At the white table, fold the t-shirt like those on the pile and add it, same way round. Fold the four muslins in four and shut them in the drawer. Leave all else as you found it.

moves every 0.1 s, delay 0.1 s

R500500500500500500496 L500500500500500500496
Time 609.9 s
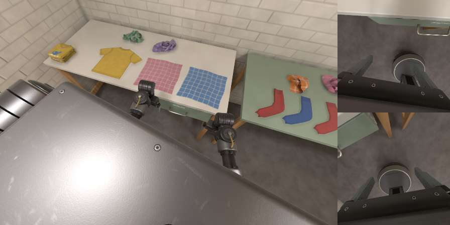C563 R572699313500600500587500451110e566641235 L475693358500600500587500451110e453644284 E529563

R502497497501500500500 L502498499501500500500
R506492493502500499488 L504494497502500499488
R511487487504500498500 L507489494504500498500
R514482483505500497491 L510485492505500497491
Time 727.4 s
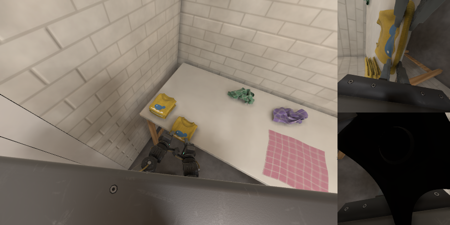C557 R532699326500544590526413543009e569645219 L512699338540550576474586457008e440646243 E506557

hold
R500500499500500500495 L500501500
R500500500500500500495
hold
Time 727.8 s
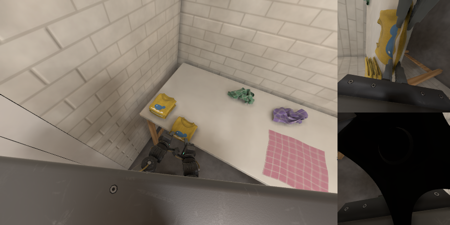C557 R532699326500544590526413543008e569645219 L512699338540550576474586457008e440646243 E506557

R500501500
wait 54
Le497500504
Le490500513
Le483499521
Le482499526
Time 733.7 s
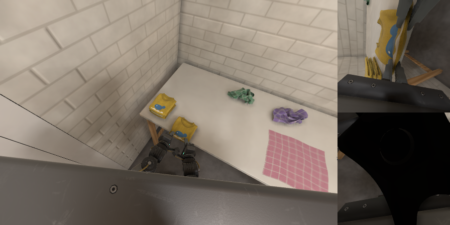C557 R532699326500544590526413542008e569645219 L512699338540550577474586457008e436646247 E506557

Le483498527
Le485497528
Le487495529
Le490494529
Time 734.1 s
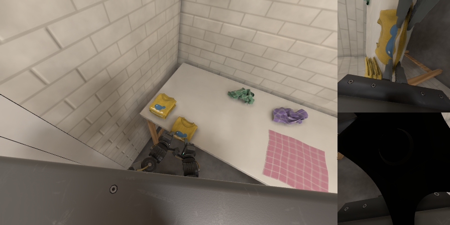C557 R532699326500544590526413543008e569645219 L512699338540550577475587457008e431645256 E506557

Le492494529
R500498500 L501497501500500501500e493495523
R501492501498500501500 L502491502499500501500
R503485503497500502500 L503484504497500502500
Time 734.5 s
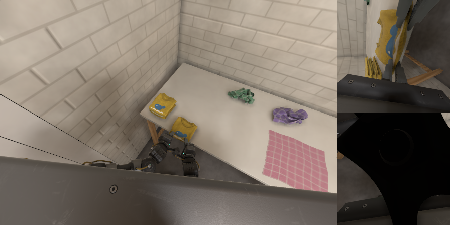C557 R532698326500544590526413543008e569645218 L512698338540550577474586457008e427643268 E506557

R504479506496501502500 L504479506496500503500
R505476508496501502500 L506475508497500503500
R506474509496500503500 L506473510497500502500
R507473511496500503500 L507472511496501502500
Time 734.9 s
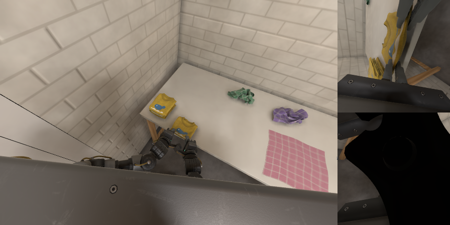C557 R533689329499549587529417548008e572645219 L514689341538555574471583453008e426641272 E506557

R507472513497500502500 L508472513496500502500
R508472514497500502500 L509472514496500502500
R508473514497500502500 L509473514497500502500
R508474515496500502500 L508473515497500502500
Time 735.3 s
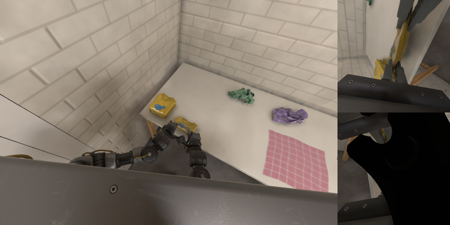C557 R536678334497554584531420552007e574645222 L517677346537561571468580448008e428640278 E506557

R508473516496500502500 L508474515497500502500
R507473516497500502500 L507474516497500502500
R507473517497501502500 L507472517497500502500
R506473518497500502500 L506472518497500502500
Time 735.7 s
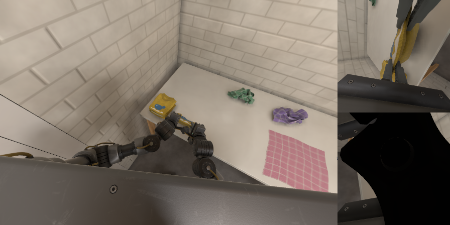C557 R539668339495557582533424555007e574646228 L520668351535564568466577445008e431638283 E506557

R504471520498500502500 L505472519497500501500
R504473520498500502500 L504473519498500501500
R503474521497500502500 L502474520498500502500
R502477521497500501500 L502476522498500502500
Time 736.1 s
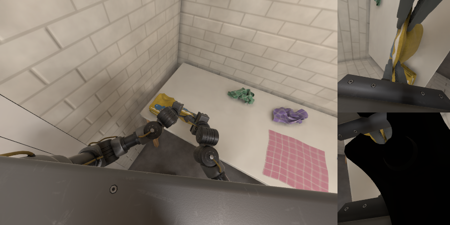C557 R541656347494560580535426558007e572646238 L522656359534568566465574442008e437636287 E506557

R500479522497500501500 L501480522497500501500
R499483522 L499483522498500501500
R497487523499501501500 L496487522
R494489524 L493489525
